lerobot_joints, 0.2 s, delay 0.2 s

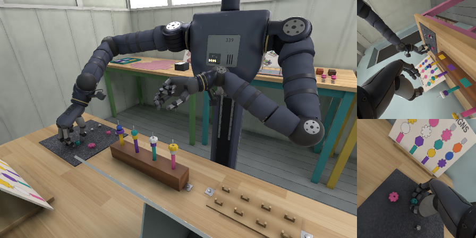R joints 62 77 -82 104 -130 46 -129, 528 -419 17, 0 0 -100, 99 -12 0, 22, tips 15 29 125, 24 66 125, 6 66 126, -10 40 66, -22 39 60. L joints 41 18 -78 135 -12 -68 -26, 408 -98 169, 96 -11 -26, 12 99 0, 28, tips 15 -25 124, 24 -69 126, 6 -68 125, -10 -40 66, -21 -39 60. Torso joints 710. Base. Camera 885 204 407, -79 -41 -46, -45 89 -3
{"right_j1.pos": 62.2, "right_j2.pos": 77.2, "right_j3.pos": -81.8, "right_j4.pos": 104.1, "right_j5.pos": -129.9, "right_j6.pos": 45.7, "right_j7.pos": -129.5, "right_grip.pos": 23, "right_thumb_x.pos": 15.1, "right_thumb_y.pos": 28.7, "right_thumb_z.pos": 124.6, "right_index_x.pos": 24.1, "right_index_y.pos": 65.5, "right_index_z.pos": 125.5, "right_middle_x.pos": 5.9, "right_middle_y.pos": 65.8, "right_middle_z.pos": 125.5, "right_ring_x.pos": -10.1, "right_ring_y.pos": 40.2, "right_ring_z.pos": 65.8, "right_little_x.pos": -21.6, "right_little_y.pos": 38.7, "right_little_z.pos": 59.6, "left_j1.pos": 41.3, "left_j2.pos": 18.0, "left_j3.pos": -78.0, "left_j4.pos": 135.2, "left_j5.pos": -12.4, "left_j6.pos": -67.9, "left_j7.pos": -26.0, "left_grip.pos": 29, "left_thumb_x.pos": 14.7, "left_thumb_y.pos": -25.4, "left_thumb_z.pos": 124.1, "left_index_x.pos": 24.0, "left_index_y.pos": -68.7, "left_index_z.pos": 125.7, "left_middle_x.pos": 6.3, "left_middle_y.pos": -68.3, "left_middle_z.pos": 125.4, "left_ring_x.pos": -9.8, "left_ring_y.pos": -40.4, "left_ring_z.pos": 65.9, "left_little_x.pos": -21.4, "left_little_y.pos": -38.6, "left_little_z.pos": 59.8, "t1.pos": 709.7, "forward.pos": 0.0, "left.pos": 0.0, "turn_left.pos": 0.0}

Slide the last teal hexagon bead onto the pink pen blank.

{"right_j1.pos": 61.8, "right_j2.pos": 76.9, "right_j3.pos": -81.9, "right_j4.pos": 103.6, "right_j5.pos": -130.2, "right_j6.pos": 45.1, "right_j7.pos": -129.3, "right_grip.pos": 0, "right_thumb_x.pos": 15.0, "right_thumb_y.pos": 36.6, "right_thumb_z.pos": 124.9, "right_index_x.pos": 24.1, "right_index_y.pos": 55.8, "right_index_z.pos": 125.6, "right_middle_x.pos": 5.9, "right_middle_y.pos": 56.0, "right_middle_z.pos": 125.6, "right_ring_x.pos": -10.1, "right_ring_y.pos": 40.2, "right_ring_z.pos": 65.7, "right_little_x.pos": -21.4, "right_little_y.pos": 38.8, "right_little_z.pos": 59.7, "left_j1.pos": 41.4, "left_j2.pos": 18.0, "left_j3.pos": -78.0, "left_j4.pos": 135.0, "left_j5.pos": -12.3, "left_j6.pos": -67.8, "left_j7.pos": -26.0, "left_grip.pos": 29, "left_thumb_x.pos": 14.8, "left_thumb_y.pos": -24.9, "left_thumb_z.pos": 124.0, "left_index_x.pos": 24.0, "left_index_y.pos": -68.7, "left_index_z.pos": 125.6, "left_middle_x.pos": 6.3, "left_middle_y.pos": -68.4, "left_middle_z.pos": 125.4, "left_ring_x.pos": -9.8, "left_ring_y.pos": -40.4, "left_ring_z.pos": 65.6, "left_little_x.pos": -21.2, "left_little_y.pos": -38.6, "left_little_z.pos": 59.9, "t1.pos": 709.7, "forward.pos": 0.0, "left.pos": 0.0, "turn_left.pos": 0.0}
